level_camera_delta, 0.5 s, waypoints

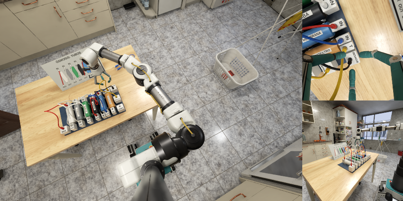R -368 954 527, 0 100 0, 48 0 88, 40, tips 0 -24 199, 21 12 199, -28 15 200. Base. Camera 1121, 0 93 36, 100 0 0

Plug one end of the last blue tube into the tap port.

R538481543500589500496t500501500i500500500m506498500 B500500500
